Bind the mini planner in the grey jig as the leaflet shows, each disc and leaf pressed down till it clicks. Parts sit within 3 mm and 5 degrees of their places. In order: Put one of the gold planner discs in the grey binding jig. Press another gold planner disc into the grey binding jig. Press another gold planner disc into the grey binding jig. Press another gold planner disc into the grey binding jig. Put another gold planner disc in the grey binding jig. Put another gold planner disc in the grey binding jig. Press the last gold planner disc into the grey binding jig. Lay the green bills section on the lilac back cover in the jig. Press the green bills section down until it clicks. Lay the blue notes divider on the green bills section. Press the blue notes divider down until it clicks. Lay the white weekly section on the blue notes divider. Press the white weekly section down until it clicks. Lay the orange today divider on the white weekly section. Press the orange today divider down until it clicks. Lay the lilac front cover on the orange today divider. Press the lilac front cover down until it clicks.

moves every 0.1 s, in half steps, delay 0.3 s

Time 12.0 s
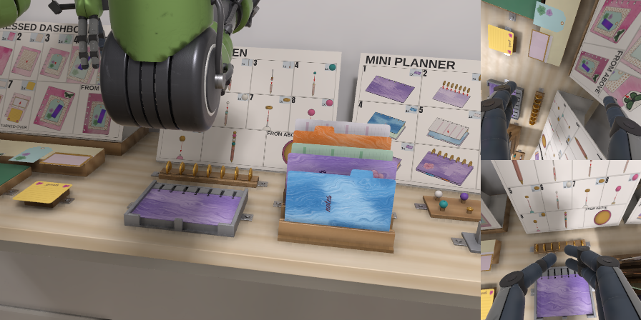C521 R484550487509582557599500484012t500485645i512514646m488514646e481522369 L419545531509600497494503600126t500575645i512426647m488426647e388514437

R498530498
R496560499
R494588501
R491614504
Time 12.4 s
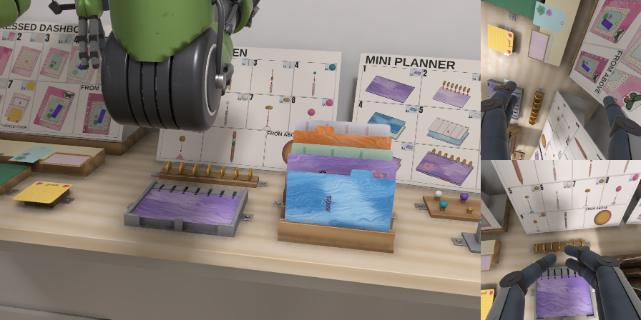C521 R484550488509582557599500484012t500485645i512514646m488514646e482522369 L419545532509600497494503600126t500575645i512426647m488426647e388514437

R489628506
R487630507
R489620504
R492596501
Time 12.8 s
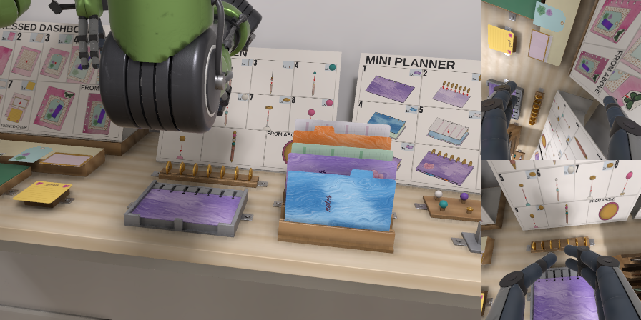C521 R483563488509582557599500484012t500485645i512514646m488514646e481522368 L419545531509600497494503600126t500575645i512426647m488426647e388514437

R496568499
R498538498
hold
hold
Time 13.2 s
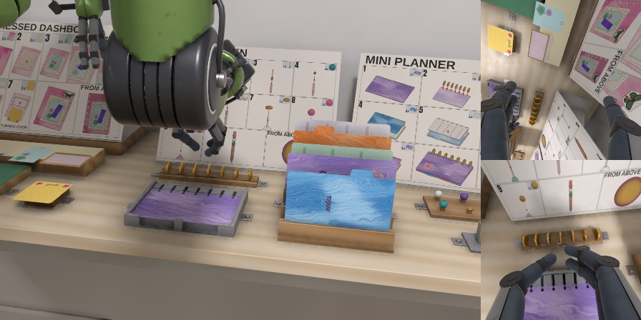C521 R481583490509582557599500484012t500485645i512514646m488514646e482522371 L419545532509600497494503600126t500575645i512426647m488426647e388514437

hold
hold
hold
hold
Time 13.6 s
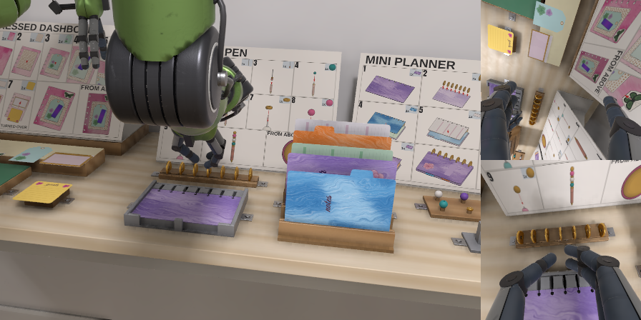C521 R481588490509582557599500484012t500485645i512514646m488514646e482522372 L419545531509600497494503600126t500575645i512426647m488426647e388514437

R491500506494500499500
R483500516487502498500
R465502531475502497500
R450504546462504495500
R436506559452504493500
R427506567446506492500
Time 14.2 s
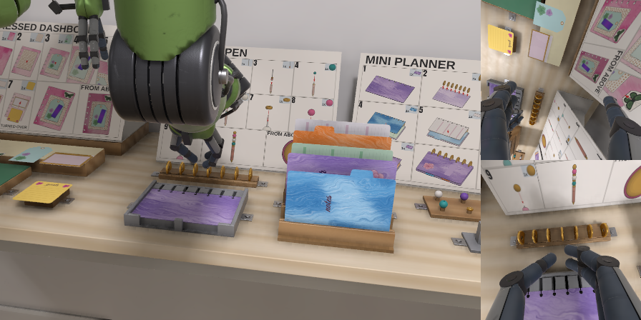C521 R479588491510584553599499483012t500485645i512514646m488514646e482522373 L419545531509600497494503600126t500575645i512426647m488426647e388514437

R427506567446506494500
R432504562448506496500
R446502547458504496500
R461498532471502497500
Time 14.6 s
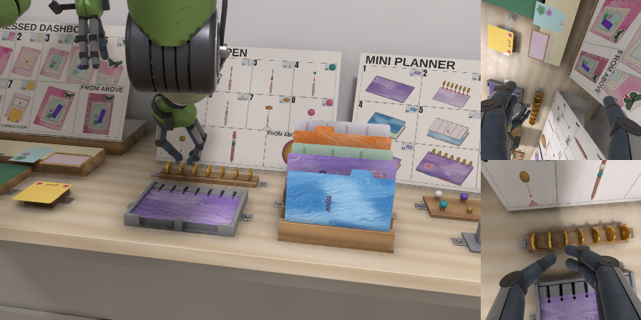C521 R470590500514594530598491482012t500485645i512514646m488514646e481519392 L419545532509600497494503600126t500575645i512426647m488426647e388514437

R479496516484502499500
R491496506
hold
R500498498500500500500
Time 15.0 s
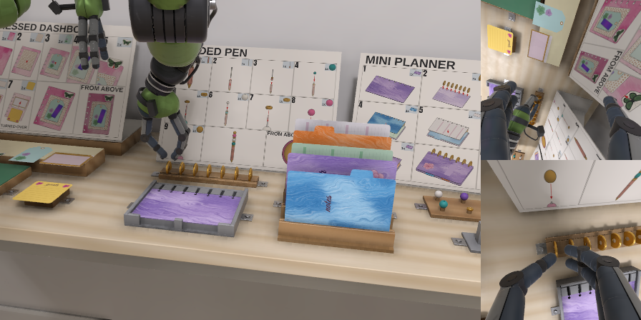C521 R461591508517598507597484483012t500485645i512514646m488514646e476507417 L419545532509600497494503600126t500575645i512426647m488426647e388514437

hold
hold
hold
R500504498
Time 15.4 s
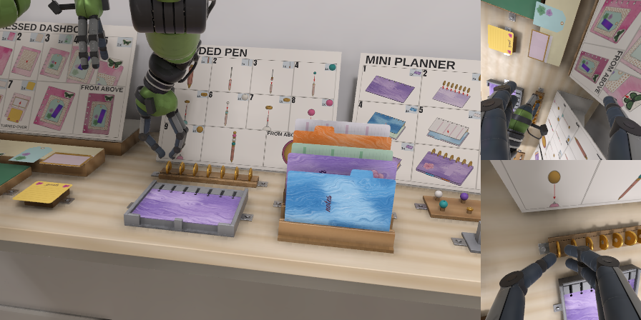C521 R460591508517598505597484482012t500485645i512514646m488514646e476505421 L419545531509600497494503600126t500575645i512426647m488426647e388514437

R501510496
R501520496
R501528496
R502528498
R502522498502500500500t500504500i500497500m500497500
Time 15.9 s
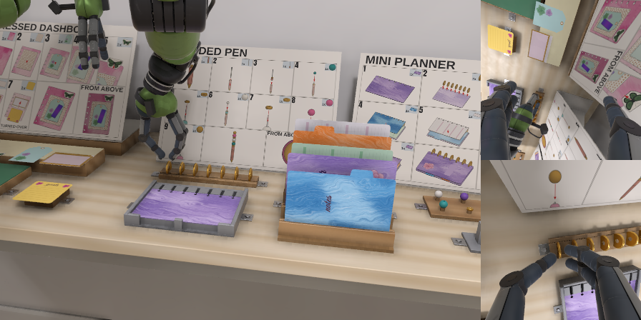C521 R460592508517598505597484482012t500485645i512514646m488514646e476504421 L419545531509600497494503600126t500575645i512426647m488426647e388514437

Rt500505500i500496500m500496500
R501504496t500505500i500496500m500496500
Rt500505500i500496500m500496500
Rt500505500i500496500m500496500
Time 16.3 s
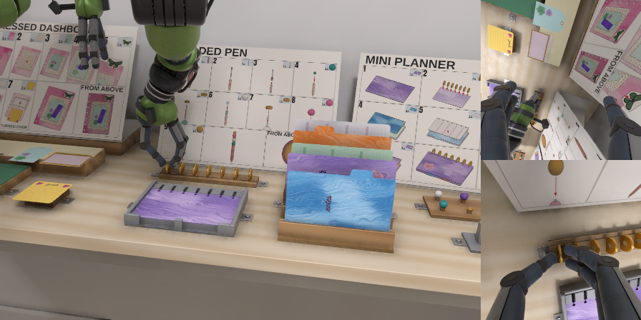C521 R460597509517598506597484482009t500486646i512513646m488513646e475502424 L419545532509600497494503600126t500575645i512426647m488426647e388514437

Rt500500499i500498500m500495500
Rt500511495i500492497m500492497
Rt500521488i500484492m500484492
Rt500530481i500478487m500478487
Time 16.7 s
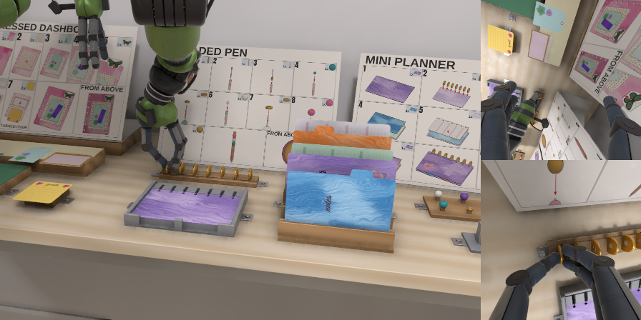C521 R461597508517598506597484482001t500491646i512509647m488509647e475502423 L419545531509600497494503600126t500575645i512426647m488426647e388514437

R500490498t500528482
R501478496i500478488m500478487
R510462488
R524450475
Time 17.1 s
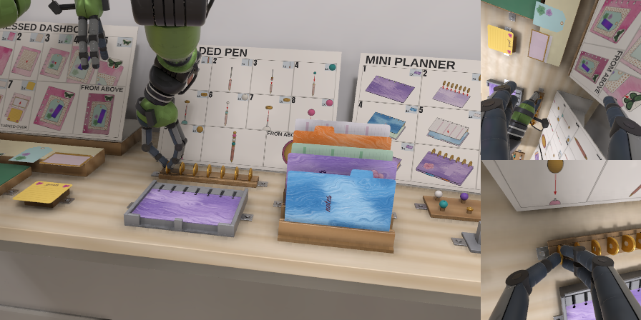C521 R461597508517598506597484482000t500493644i512508646m488508646e475502423 L419545532509600497494503600126t500575645i512426647m488426647e388514437

R552450452
R578458430
R601474412
R612488402
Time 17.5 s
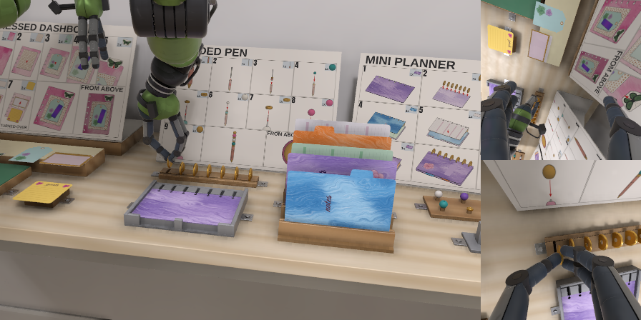C521 R462591506517598506597484482000t500493644i512508646m488508646e476506419 L419545532509600497494503600126t500575645i512426647m488426647e388514437

R617498396
R617502396
R605510407
R587518422
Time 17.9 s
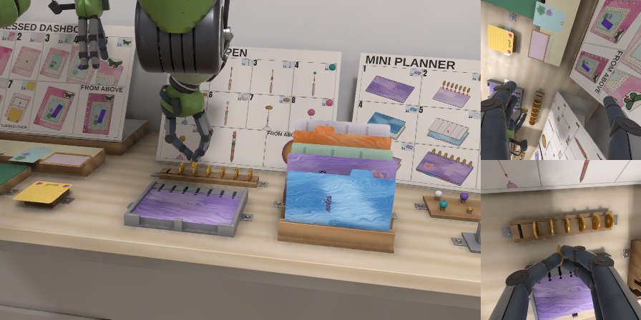C521 R478587493517598507597484482000t500493644i512508646m488508646e482515403 L419545531509600497494503600126t500575645i512426647m488426647e388514437

R561522444
R540522464
hold
R508508490
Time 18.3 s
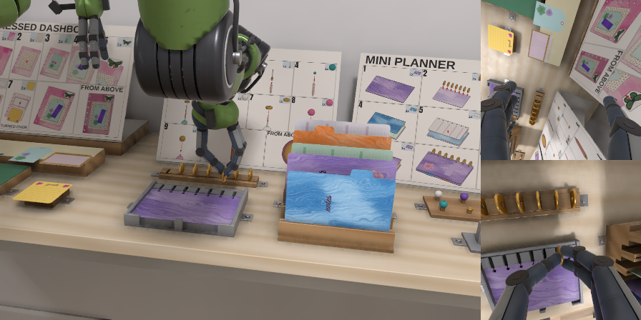C521 R494589479517598507597485482000t500493644i512508646m488508646e485519389 L419545531509600497494503600126t500575645i512426647m488426647e388514437

hold
hold
hold
R500498498
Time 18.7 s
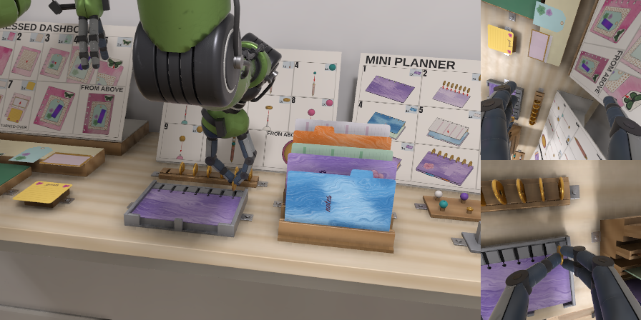C521 R498592476517598506597484482000t500493644i512508646m488508646e486520386 L419545532509600497494503600126t500575645i512426647m488426647e388514437

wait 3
R500504498500496498500
R498510500497492496500
R498522500497492494500
R498530500497492494500
R500536498t500526484i500477488m500477487
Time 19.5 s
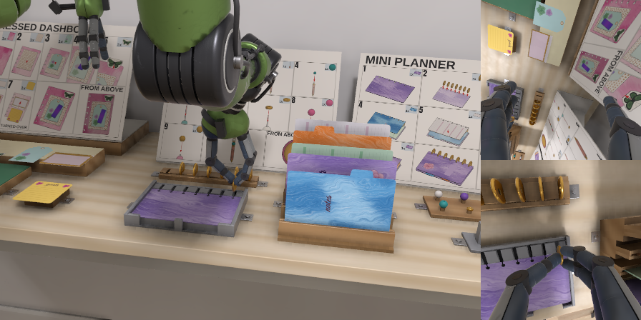C521 R498592475518598506597483483000t500493644i512508646m488508646e486520386 L419545531509600497494503600126t500575645i512426647m488426647e388514437

R500536498
R502530498
R502524498
R501524496t500527483i500477488m500478488
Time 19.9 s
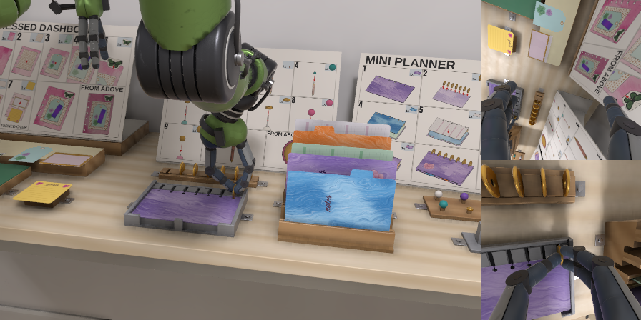C521 R498597476520598505597481487000t500493644i512508646m488507646e486520388 L419545531509600497494503600126t500575645i512426647m488426647e388514437

hold
R501514496
R501504494
R501496494
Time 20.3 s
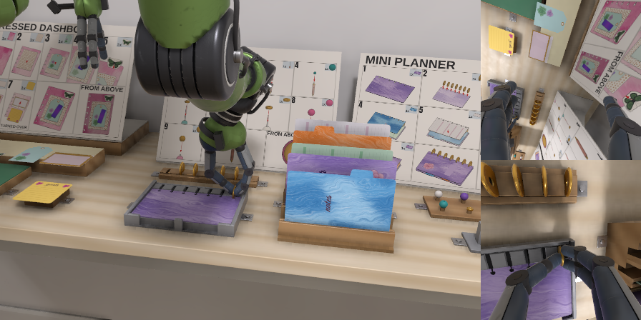C521 R498598476521598506597480488000t500494643i512509646m488508646e486519389 L418545531509600497494503600126t500575645i512426647m488426647e388513437

R501490494
R501490494
hold
R499492496t500522488i500481491m500481491
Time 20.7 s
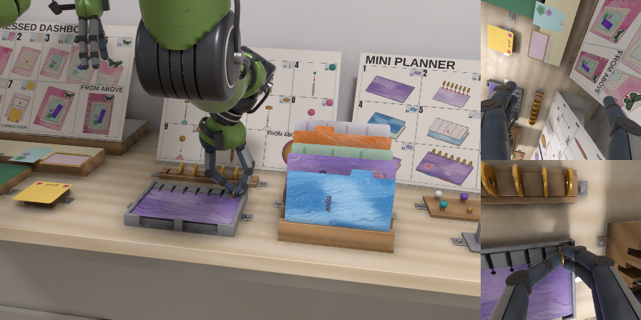C521 R498598476520598505597480488000t500494643i512509646m488508646e486519389 L419545532509600497494503600126t500575645i512426647m488426647e389513437

Rt500520489i500482492m500483492
Rt500523486i500480490m500480490
Rt500525484i500478489m500478488
Rt500527483i500477488m500477488
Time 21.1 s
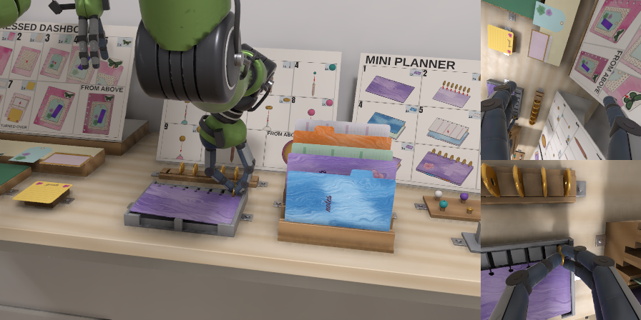C521 R498596476520598505597481488000t500494644i512509646m488509646e486520388 L419545531509600497494503600126t500575645i512426647m488426647e388514437

Rt500525485i500478489m500479489
Rt500519489i500483492m500483492
Rt500519490
Rt500522488i500481491m500481491
Rt500524485i500479489m500479489
R500502498t500527483i500477488m500477487
R500510498
R500512498t500514493i500488495m500488495
